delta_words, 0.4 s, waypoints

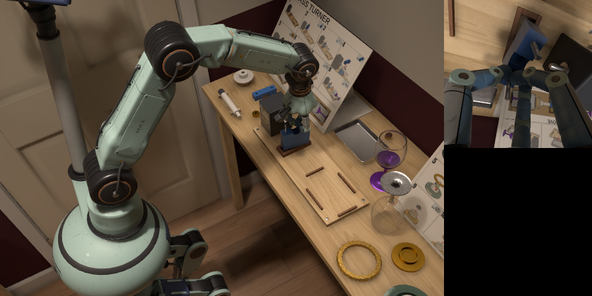R 105 992 923, 0 100 8, -27 -8 96, 5, tips 0 -18 143, 1 -4 137, 4 9 143. Base. Camera 1101, -10 75 65, 99 13 0

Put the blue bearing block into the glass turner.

R up 8 tipaway 0 open 45t500484503i527519510m467507503
